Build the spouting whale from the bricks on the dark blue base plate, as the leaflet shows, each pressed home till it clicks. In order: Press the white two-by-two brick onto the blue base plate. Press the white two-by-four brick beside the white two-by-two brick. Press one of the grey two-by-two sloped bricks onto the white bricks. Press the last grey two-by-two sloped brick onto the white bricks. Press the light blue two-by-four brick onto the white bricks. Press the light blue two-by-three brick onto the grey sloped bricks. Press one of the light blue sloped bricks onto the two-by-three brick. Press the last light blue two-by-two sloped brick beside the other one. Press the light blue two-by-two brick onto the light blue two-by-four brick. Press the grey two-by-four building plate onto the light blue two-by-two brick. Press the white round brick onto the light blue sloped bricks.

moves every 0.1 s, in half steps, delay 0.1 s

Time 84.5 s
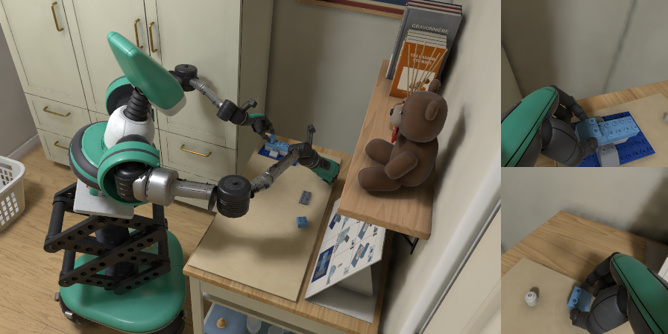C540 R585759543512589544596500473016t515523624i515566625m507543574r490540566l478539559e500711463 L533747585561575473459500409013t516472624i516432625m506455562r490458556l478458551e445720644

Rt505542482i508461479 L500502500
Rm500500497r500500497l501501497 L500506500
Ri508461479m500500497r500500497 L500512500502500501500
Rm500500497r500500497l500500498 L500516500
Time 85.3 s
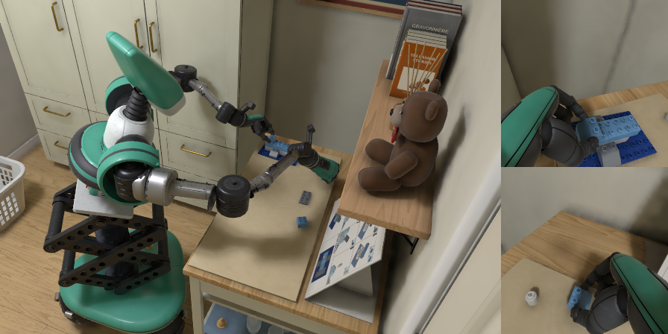C540 R585759543512589544596500473014t515525624i515565625m507544566r490540559l479540553e499711463 L532748585562573474459502409013t518471623i517432625m506455562r490458556l478458551e445721644

Rm500500497l500501498
L503522499502498505500
Rm500501498r499501499l500501499
hold
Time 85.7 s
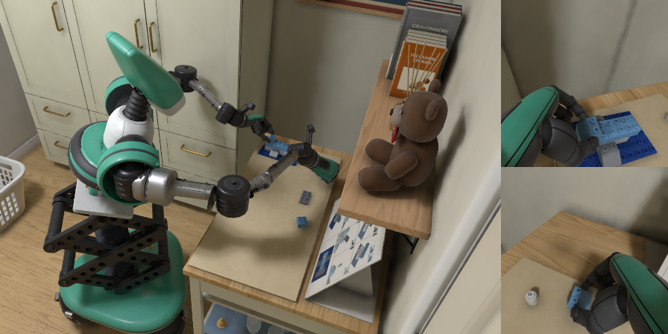C540 R585759543512589544596500473014t515525624i515565625m507544563r490541557l478541551e499711463 L532748585562574474459503409012t518471623i517432625m506455562r490458556l478458551e445721644

R501498503 Lt501470488i503530488r500499500
R492484507500492500500r500502499 L502512501t500489497i500511497
R480468517500482500500e498482486 L503504499t500501500i500499500r500501500
R461458536502462501500e498480483 L503500499t500501500r500501500
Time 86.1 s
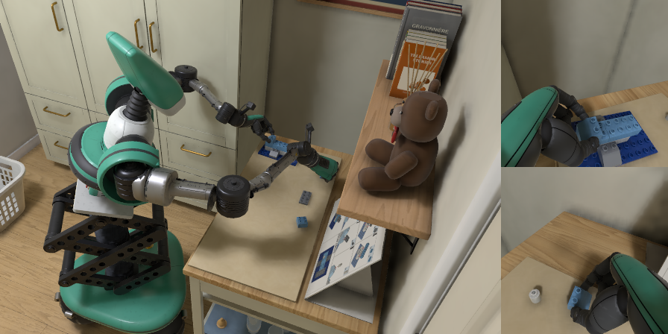C540 R582756544510589545598500479015t515525624i515565625m507545563r490543556l478542551e499709461 L532748584561575474459502409014t518473624i517431625m506455562r490458556l478458551e445721644

R443456554502442501500e496486487 L502496501500500500500t500501500i500499500
R434456563501434498500 L500492500t500502500i500499500
R431462564501432498500 L498492499t500506500i500494500m500500502r500500501l500501501
R432472566502430501500 L498484504498504499500t498514500i499486500m500501506r500502503l500501504
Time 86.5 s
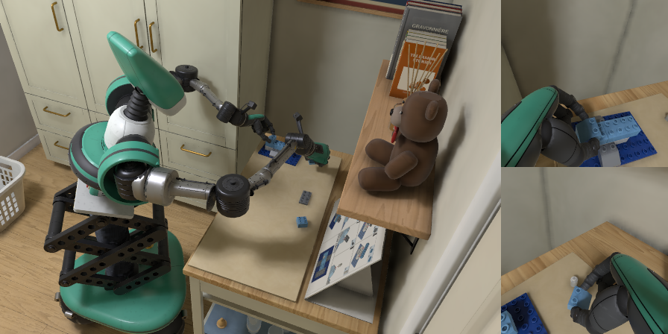C540 R569747557489589545597500523015t515525624i515565625m507545563r490543556l478542551e499708460 L533747584561575474459502409019t518476624i517427625m506455563r490458557l478459551e445720644

R434476567502430501500 L500470513497512496500i499487500m500502507r500501506l500501503
R432480566502430501500 L495458531495528493500t498508500i499494500m500501507r500501504l501501506
R429482567503430499500 L491452547490544488500i499501500m500500506r500500503l501501504
R429492569503432499500 L490456555487552486500i499503500r500500502l501501504
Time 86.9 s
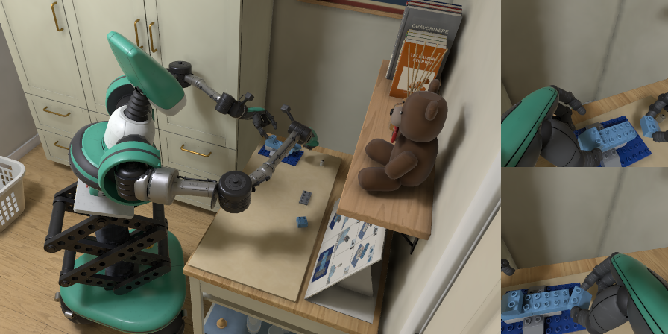C540 R554743570468588534573501568015t515525624i515565625m507545563r490543556l478542551e500712470 L532739590558571460443501418036t516488624i516416625m506457572r490460562l479460558e433717651

R435502565502436501500 L490464555484554487500r500500502
R454514546502454501500 L491472556484554487500r500500502
R476522526500474500500e497504537 L492474554486550488500r500500502
R491518509500488500500 L494482542487538491500r500500502
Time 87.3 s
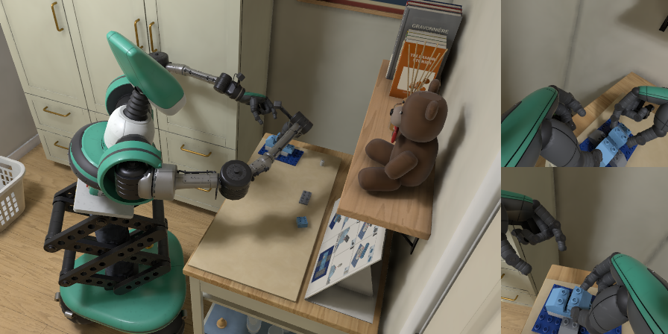C540 R543745580458588522546500589015t515525624i515565625m507545563r490543556l478542551e500714484 L529733600543562434416500445036t516489624i515418625m506457574r490460565l479461559e412712656

L499492529490524493500
L499498515496512495500m500500501
L500500504498504499500
hold
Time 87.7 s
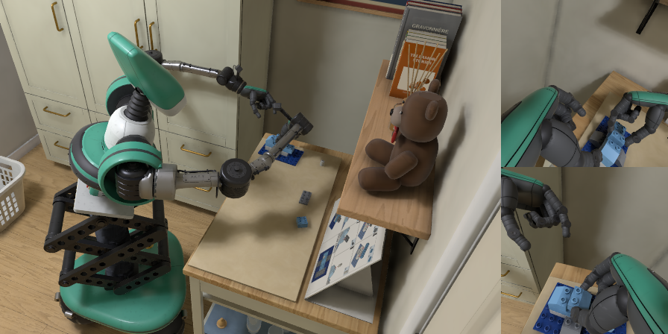C540 R543746580457588521544500590015t515525624i515565625m507545563r490543556l478542551e500714485 L529732603537557427411500455036t516489624i515418625m506457574r490460566l479461560e409712656

hold
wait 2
R498504499498500499500 L498500499
R496510500496500500500
R496512500496500500500
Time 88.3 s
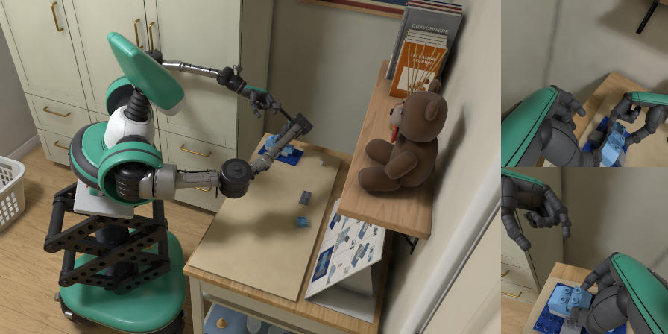C540 R542747580457588520544501590015t515525624i515565625m507545563r490543556l478542551e500714485 L529732603537557427411500455036t516489624i515418625m506457575r490460566l479461560e409712657

R497508501
R500504500
R500504500
hold
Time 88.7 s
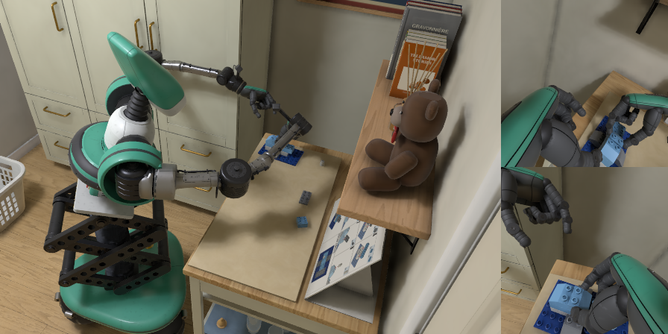C540 R542748580457588519544502590015t515525624i515565625m507545563r490543556l478542551e500714485 L529732603537557427411500455036t516489624i515418625m506457575r490460566l479461560e409712656

hold
R500508500
R500514500501500498500
R500520500
R501524498
R500524500500500500500
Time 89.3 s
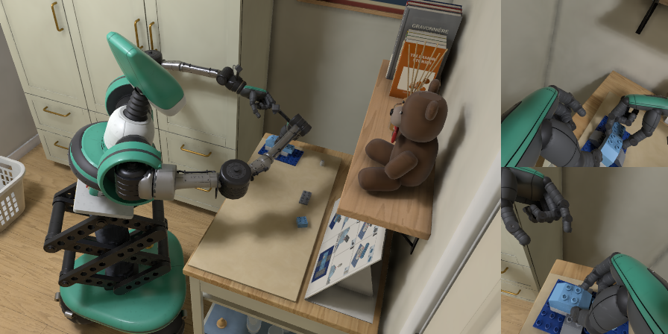C540 R542749580458589520544501590014t516525624i516565625m507545563r490543556l478542551e500715485 L528732603537557427411500455036t516489624i515418625m506457575r490460566l479461560e409712656

R500528500
R500528500500500500500
R500528500
hold
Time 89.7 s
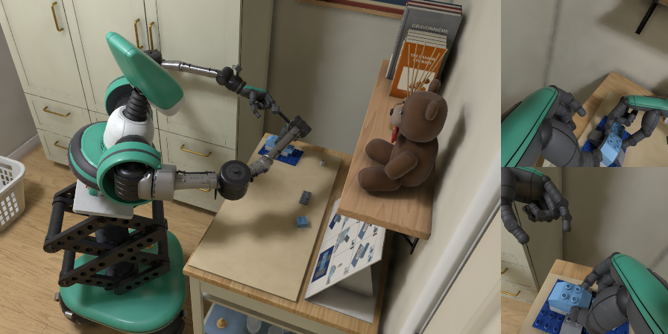C540 R542749580458588521544500590014t517526624i516565625m507545563r490543556l478542551e500716484 L528732603537557427411500455036t516489624i515418625m506457575r490460566l479461560e409712656

hold
R500514500t502531488i505469486
R500504500t500511498i501489497
R499498502t500499500i500501500
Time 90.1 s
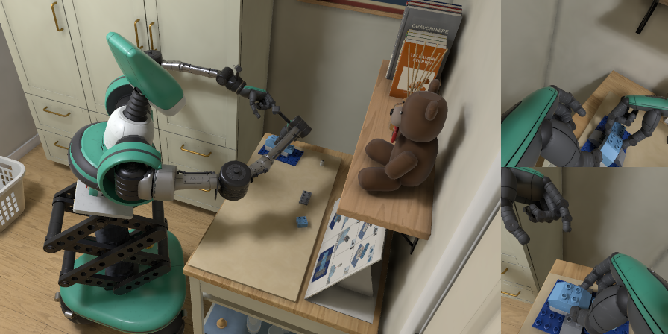C540 R542749580458588520544500590015t517525624i516565625m507545563r490543556l478542551e500716484 L529732603537557427411500455036t516489624i515418625m506457575r490460566l479461560e409712657

R498496499t500499500
R498496499t500499500i500502500
R499494497t501499500i501502500
R500480491500502500500t500495500i500505500m500500502r500499501l500499501
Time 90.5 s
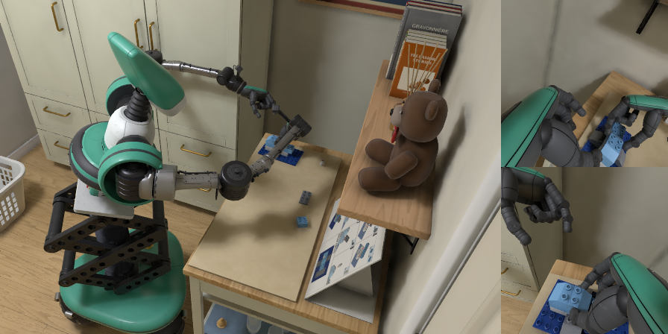C540 R542748580458588520544501590019t516522624i516568625m507545563r490543556l478542551e500715484 L529732603537557427411500455036t516489624i515418625m506457575r490460566l479461560e409712657

R503464477501504503500t500493500i500509500m500499506r500499502l500500503 L500500496
R507456443504510506500t499495500i499508500r500498506l500499503 L504502479502502501500
R507460412504516509500t499498500i499504500m499500506r500499504l501498506e501492406 L511504456505504503500e530498498
R511468391506518510500m499500506r500497504e493496391 L520508427509506505500
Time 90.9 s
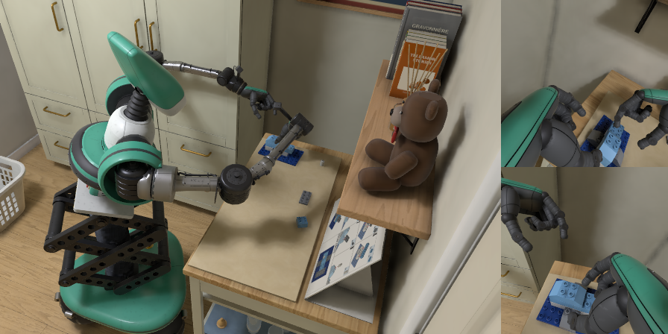C540 R543740570457587525551501586029t516516624i515577625m507544569r490541561l478540555e500713472 L530733599535559427410500456036t516489624i515418625m506457575r490460566l479461560e412712656

R511474387508518511500r500498503l500500503e485504393 L525510403512508504500
R511480387507520513500m500500503r500499503l500500502e477510400 L525514394513510505500
R510486388507520513500e470510406 L526512392512510506500
R509486386510518512500e463506409 L526508392512508506500
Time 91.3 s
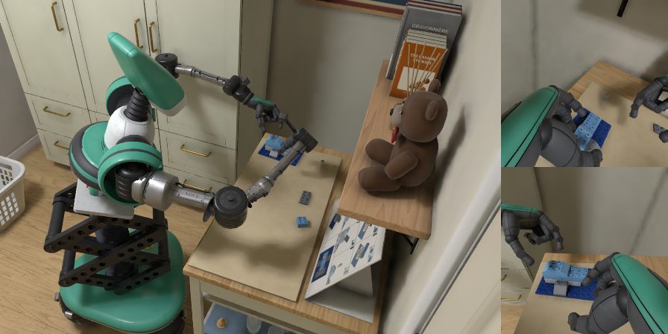C540 R546735547455582536563500578029t516516624i515577625m506544574r490539564l478539559e496715450 L535735578528566430407500463036t516489624i515418625m506457575r490460566l479461560e430714652

R509490386510518512500r500501501 L524512391513508505500
R509490386508520511500r500501501 L526512392514510503500
R509494386508520511500r500501501 L526512392513510505500
R509494386511520510500 L526510392512508504500
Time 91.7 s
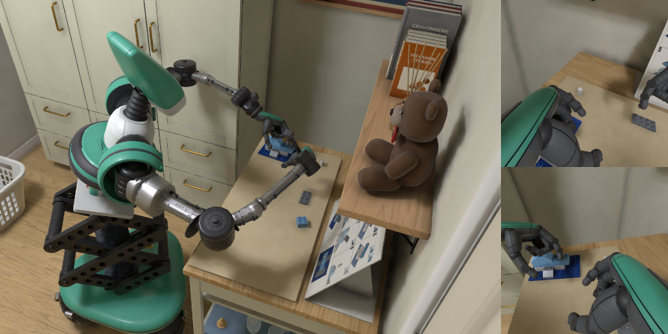C540 R548733523455575549574500567029t516516624i515577625m506544574r490540565l478539559e487716432 L541738555521574436405500469036t516489624i515418625m506457575r490460566l479461560e450715641

R509496386511518510500r500500501e449498438 L526510392513508502500e580496427
R508496387510518507500 L526512392513508502500e575490419
R510496388510520507500 L524514393514510503500e568490411
R510498388512520508500 L524512393514510503500e562490406
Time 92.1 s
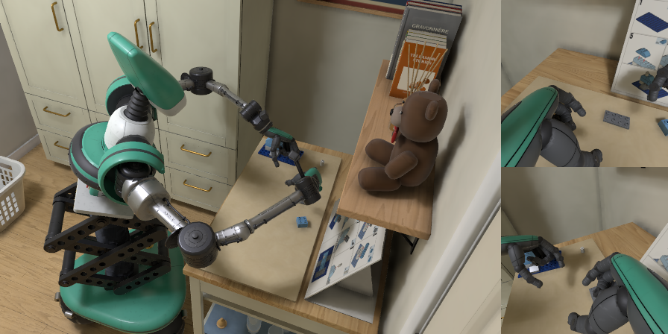C540 R550732499459568561583500556029t516516624i515577625m506544574r490540566l478539559e475716420 L547741532514580442403500476036t516489624i515418625m506457575r490460566l479461560e466714624

R508500387512520508500 L526512392513508502500e554488400
R508504387512518508500 L526514392513508502500e545490395
R508500392511518505500 L526512392513508502500e537490389
R506506418507514504500 L525514394513508502500e528492384
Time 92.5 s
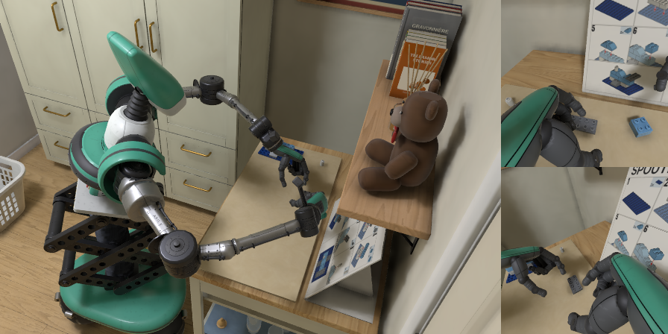C540 R552732476465561572590500543029t515516624i515577625m506544574r490540566l478539559e466715413 L552744510509585449402499482036t516489624i515418625m506457575r490460566l479461560e476711602

R503508450505510503500 L524516400512508499500e519494384
R502504479 L519514424510506498500e506496409
R499502493 L511512452504504500500
L506504480
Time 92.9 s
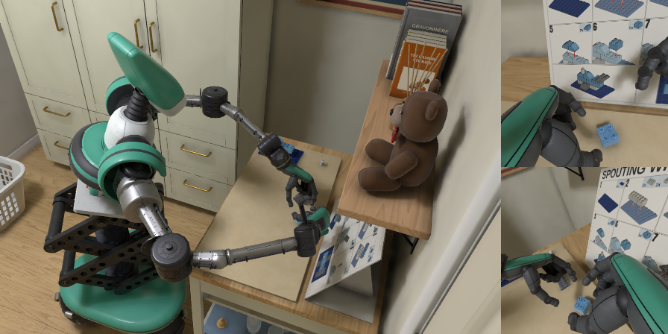C540 R553733469468558575592500539029t515516624i515577625m506544574r490540566l478539559e464715411 L556747493505589455401500487036t516489624i515418625m506457575r490460566l479461560e479710582

hold
L500498500501500498500
L500500500
L501502498t500497500i500503500
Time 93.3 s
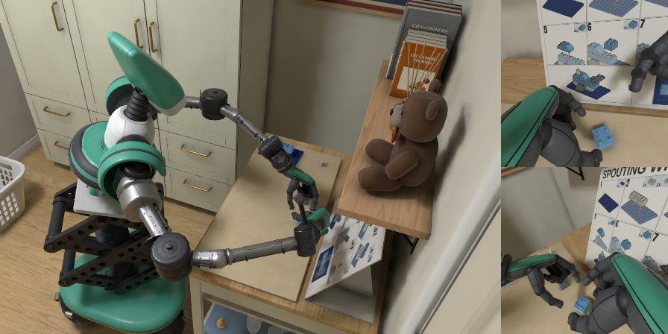C540 R553733469468558575592500539029t515516624i515577625m506544574r490540566l478539559e464715411 L556747492506589455401500488036t516489624i515418625m506457575r490460566l479461560e479710581

L504516493t500495500i500505500
L507532486500502500500i500505500
L507540481t499496500i500505500
L503538481t499496500i500504500
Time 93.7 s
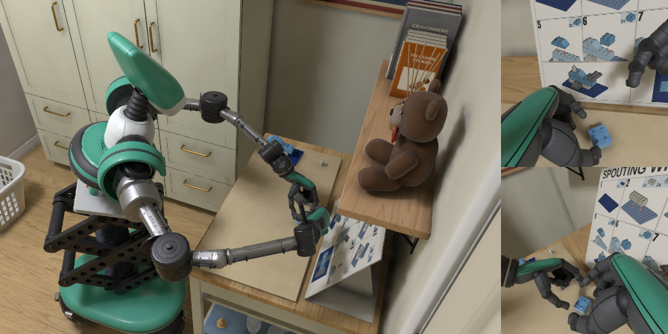C540 R553733469468559574592500539029t515516624i515577625m506544574r490540566l478539559e464715411 L558753490505589455401500489028t515484624i515424625m506457575r490460566l479461560e478713577

L500528487i500504500
L500518491t500497500i500504500
L500508496t500496500i500504500
Li500504500
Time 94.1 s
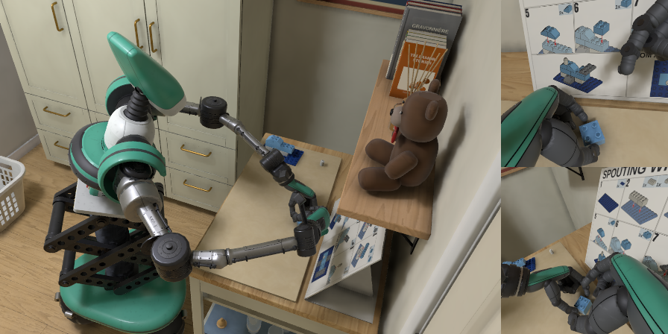C540 R553733469468559574592500539029t515516624i515577625m506544574r490540566l478539559e464715411 L558758488505589455401500488022t515480624i515429625m506457575r490460566l479461560e478716575

Lt500497500i500504500
Lt500497500i500504500
Lt500497500i500504500
Lt500501500i499500500
Lt501486497i502514496m500500498r500500499l500500499
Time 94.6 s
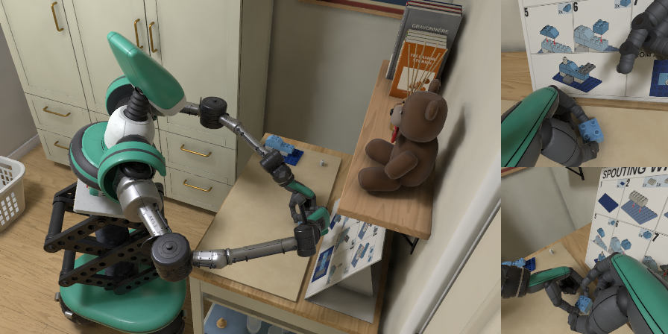C540 R553733469468558575592500539029t515516624i515577625m506544574r490540566l478539559e464715411 L558758488505589455401500488017t515477624i515432626m506457575r490460566l479461560e478716575

Lt503470490i505529488m500500497r500500497l500500497
L499496502t505459482i507538480m500500497
L499484515500496500500i507537481m500500497r500500497l501500497
L499472533500488500500t504460482i507538480m500500497r500500497e503480533
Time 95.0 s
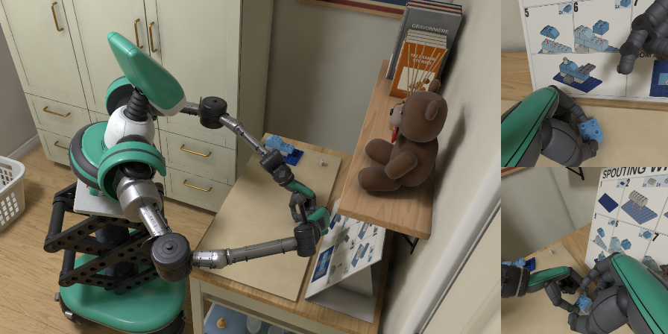C540 R553733469468558575592500539029t515516624i515577625m506544574r490540566l478539559e464715411 L558756489506589455401500487013t515474624i516435625m507456571r490460563l479461556e478715576

L496466565500478500500m500500497r500500497l501499498e506476559
L493468593500470500500m500500497r500500497l500500498e502478580
L492472608500466500500e496484586
L491474610499466502500t506461483m500500497r500499497l500500498e492484581
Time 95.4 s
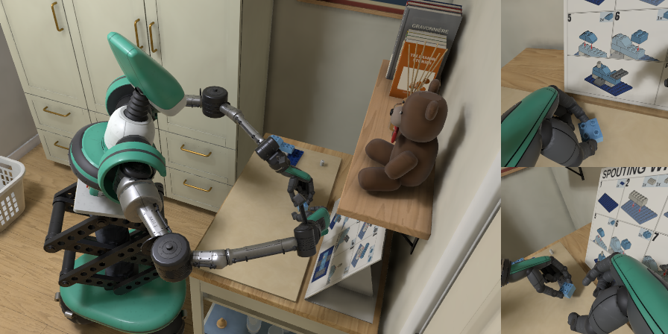C540 R553733469468558575592500539029t515516624i515577625m506544574r490540566l478539559e464715411 L557750506516589457405501468013t514474624i516434625m507456567r490460559l479461554e478711591

L489480609499466502500e487486577
L490482612499464502500m500500497l500499498e486488571
L490482612501464503500e481490567
L490484612501464503500t506461482m500499498r499499499l500499499e480492561
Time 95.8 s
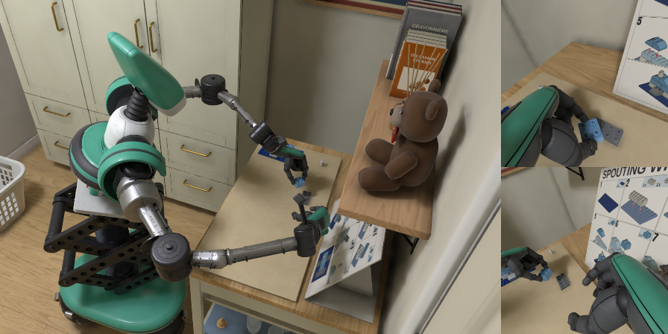C540 R553733469468558575592500539029t515516624i515577625m506544574r490540566l478539559e464715411 L555746529526588461417500445013t514474624i516434625m507456564r491459557l479460552e475708607

L491484610500464500500e477490558
L491488610500464500500e476492555
L490490612501464503500r500498499l500499499e473494552
L490492612501464503500e474496547
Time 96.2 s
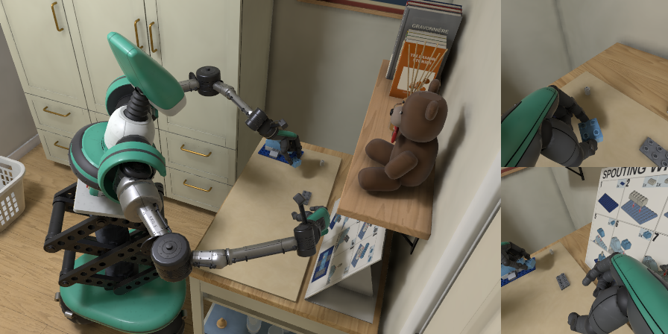C540 R553733469468558575592500539029t515516624i515577625m506544574r490540566l478539559e464715411 L553743553535588468434499425014t514474624i516434625m507455563r490458556l478459551e470707619

L491494610500462500500e472496546
L491500605500464500500e474500541
L496506579502474501500
L498512548502484501500
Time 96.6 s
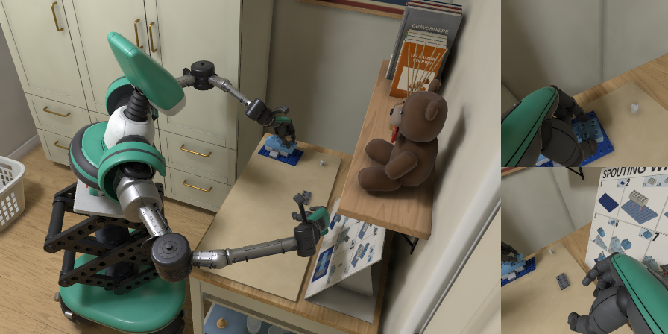C540 R553733469468558574592500539029t515516624i515577625m506544574r490540566l478539559e464715411 L551743574542588477454499411014t514474624i516434625m507455563r490457556l478458550e464707627

L498510521
hold
hold
hold
Ri500501500
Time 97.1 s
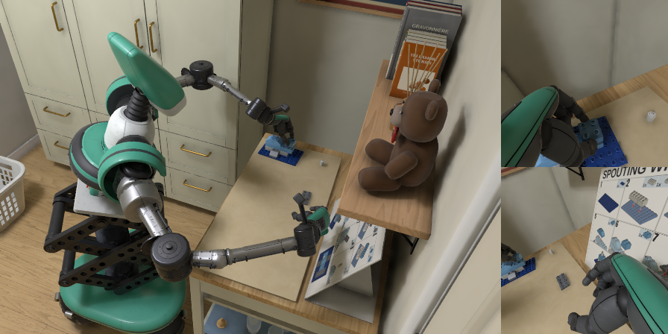C540 R553733469468558574592500539029t515516624i515577625m506544574r490540566l478539559e464715411 L551744577542588479456500410014t514474624i516434625m507455563r490457556l478458550e463707628

Rt500494501i500508501
Rt500483502i500519501
Rt499476500i500523499
Rt500479497i501519497 Lt507461482
hold
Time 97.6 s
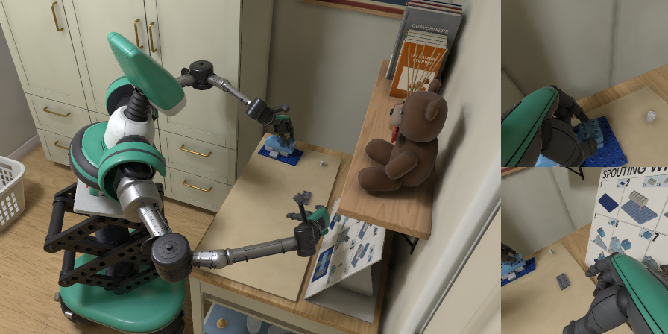C540 R553733469468558574592500539065t515493624i515602625m506544574r490540566l478539559e464715411 L551744577542588479456500410014t515474624i516434625m507455563r490457556l478458550e463707628

Ri500504499
hold
hold
L498504499499496502500
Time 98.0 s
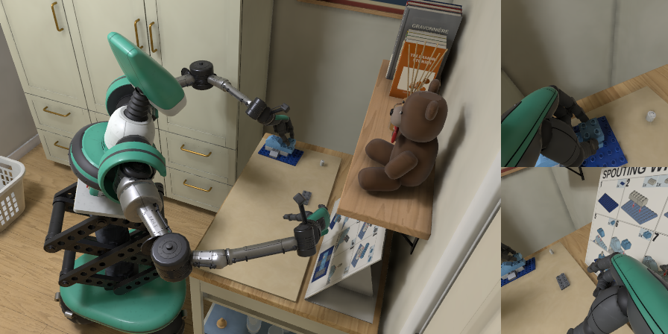C540 R553733469468558574592500539072t515488623i515606624m506544574r490540566l478539559e464715411 L551744577542588479456500410014t516474624i516434625m507455563r490457556l478458550e463707628

L496508498499492502500
L496508498499494502500
L497508501
L500504500
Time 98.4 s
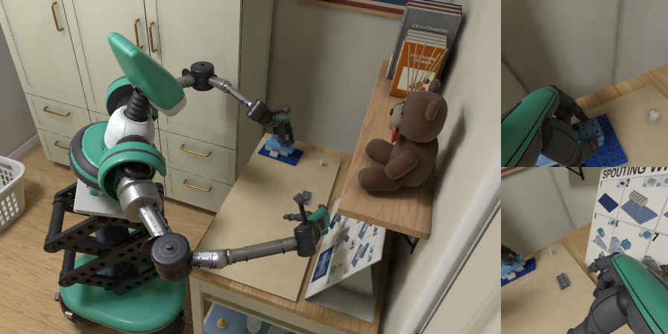C540 R553733469468558575592500539072t515488623i515606624m506544574r490540566l478539559e464715411 L551745576542588480460499408014t517474624i516434625m507455563r490457556l478458550e464708627

hold
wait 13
Lt504461482
hold
R503502508496504498500t500510502i500490502 L499502502500504500500
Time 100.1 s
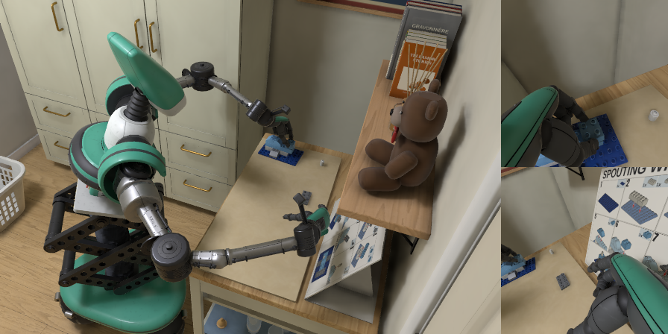C540 R553733469468558575592500539072t515488623i515606624m506544574r490540566l478539559e464715411 L551745576542588480460499408014t517474624i516434625m507455563r490457556l478458550e464708627

R503508524490512497500t500515501i500484501 L500502504500516500500
R506516546480522494500t500515499i500485497 L501502507500520500500
R509526570470534493500t500511493i500488490
R511532584463540492500t500511486i501489483 L499502502500502500500
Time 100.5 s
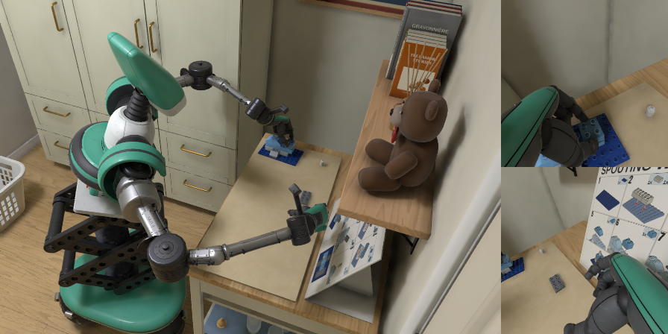C540 R555737478481569569597502525044t516506622i515586621m506544574r490540566l478539559e461713410 L551746577540588476451499413014t517474624i516435625m507455563r490457556l478458550e462708630

R511532589461542493500t500510485i501491487 L498502499500494500500
R511532591460542495500t500505491i500497493 L498504499500492500500
R515532593461542498500t500502497i499500500 L501508498t502461482
R518534592461544502500t501507498i501495498m500500498r500500498l501500499 L501512498
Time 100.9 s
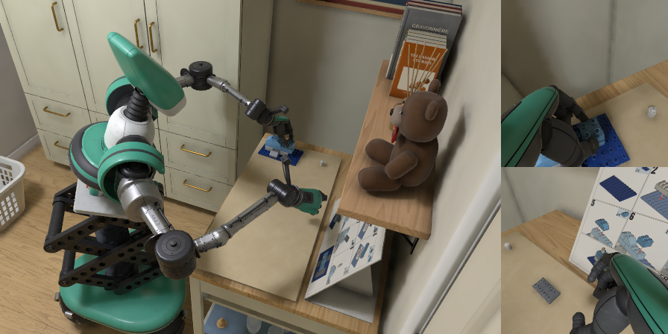C540 R558745496501587549600502495031t516515608i516578608m506544574r490540566l478539559e470714415 L551746577541588478454499411014t517474624i516434625m507455563r490457556l478458550e463709629

R520538591461544505500t500501499i500501500m500500501r500501500l501500500e603506593 L500518500502500501500
R520538584463540506500t500500499i500500499m500500501 L500524500
R515530559473528504500t500498499m500500501r500500501l500500501 L500526500502500501500e501502498
R508520533485516503500 L500526500
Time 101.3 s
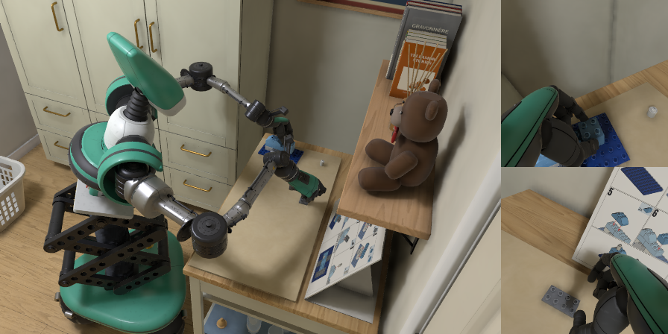C540 R561752511508596526595500469029t516517607i516577607m506544574r490541566l479539559e488715434 L551747577543588479455500411014t517474624i516435625m507455563r490457556l478458550e463709629

R505510512
R503506504
hold
hold
